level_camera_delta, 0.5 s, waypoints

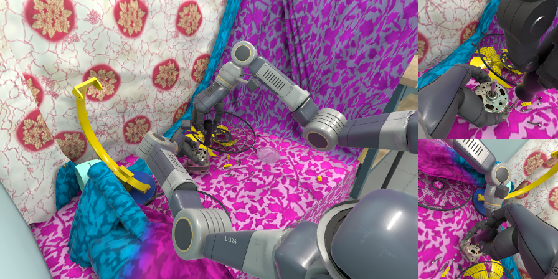R -11 483 720, -3 100 4, -91 -1 -42, 20, tips 16 29 124, 24 62 125, 6 64 125, -10 42 56, -22 41 51. L -52 614 754, 62 76 18, 28 0 -96, 68, tips 15 -6 125, 24 -88 126, 6 -89 126, -11 -43 56, -22 -42 51. Camera 675, -1 59 81, 100 2 0

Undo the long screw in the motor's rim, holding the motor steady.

R509501494509452506486t499507498i500499500m500494498r500501499l501500500 L500500500500500500485t501457491i499520499m500523495r500500500l501501501
